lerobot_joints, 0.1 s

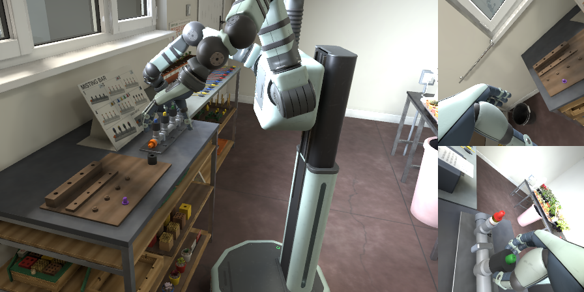R joints 114 10 -5 73 51 -64 104, 448 -410 112, -1 -1 -100, -92 -40 1, 38, tips 12 14 105, 20 65 106, 5 64 106, -9 36 48. L joints 160 -14 -62 125 -56 -16 -18, 408 353 344, 0 0 -100, -100 0 0, 81, tips 13 10 103, 18 -89 104, 3 -89 105, -11 -90 102. Torso joints 710. Base. Camera 349 1122 662, -7 -90 -43, -100 6 5
{"right_j1.pos": 113.8, "right_j2.pos": 9.7, "right_j3.pos": -4.7, "right_j4.pos": 72.6, "right_j5.pos": 50.5, "right_j6.pos": -64.1, "right_j7.pos": 104.1, "right_grip.pos": 47, "right_thumb_x.pos": 12.2, "right_thumb_y.pos": 14.1, "right_thumb_z.pos": 104.5, "right_index_x.pos": 20.4, "right_index_y.pos": 64.8, "right_index_z.pos": 105.8, "right_middle_x.pos": 4.6, "right_middle_y.pos": 64.1, "right_middle_z.pos": 105.8, "right_ring_x.pos": -8.6, "right_ring_y.pos": 35.5, "right_ring_z.pos": 47.9, "left_j1.pos": 160.2, "left_j2.pos": -14.1, "left_j3.pos": -61.7, "left_j4.pos": 125.3, "left_j5.pos": -56.3, "left_j6.pos": -15.8, "left_j7.pos": -17.8, "left_grip.pos": 100, "left_thumb_x.pos": 12.6, "left_thumb_y.pos": 10.3, "left_thumb_z.pos": 103.3, "left_index_x.pos": 17.7, "left_index_y.pos": -89.0, "left_index_z.pos": 104.3, "left_middle_x.pos": 3.4, "left_middle_y.pos": -89.5, "left_middle_z.pos": 105.3, "left_ring_x.pos": -10.6, "left_ring_y.pos": -90.1, "left_ring_z.pos": 102.1, "t1.pos": 709.8, "forward.pos": 0.0, "left.pos": 0.0, "turn_left.pos": 0.0}

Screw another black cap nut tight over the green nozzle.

{"right_j1.pos": 116.7, "right_j2.pos": 8.6, "right_j3.pos": -4.3, "right_j4.pos": 79.0, "right_j5.pos": 48.4, "right_j6.pos": -56.5, "right_j7.pos": 99.8, "right_grip.pos": 57, "right_thumb_x.pos": 12.3, "right_thumb_y.pos": 11.1, "right_thumb_z.pos": 104.5, "right_index_x.pos": 19.9, "right_index_y.pos": 68.9, "right_index_z.pos": 105.7, "right_middle_x.pos": 4.6, "right_middle_y.pos": 67.7, "right_middle_z.pos": 105.8, "right_ring_x.pos": -8.6, "right_ring_y.pos": 34.6, "right_ring_z.pos": 52.5, "left_j1.pos": 160.3, "left_j2.pos": -14.1, "left_j3.pos": -61.7, "left_j4.pos": 125.3, "left_j5.pos": -56.3, "left_j6.pos": -15.8, "left_j7.pos": -17.9, "left_grip.pos": 100, "left_thumb_x.pos": 12.6, "left_thumb_y.pos": 10.3, "left_thumb_z.pos": 103.3, "left_index_x.pos": 17.8, "left_index_y.pos": -89.0, "left_index_z.pos": 104.3, "left_middle_x.pos": 3.4, "left_middle_y.pos": -89.5, "left_middle_z.pos": 105.3, "left_ring_x.pos": -10.6, "left_ring_y.pos": -90.1, "left_ring_z.pos": 102.1, "t1.pos": 709.7, "forward.pos": 0.0, "left.pos": 0.1, "turn_left.pos": 0.0}
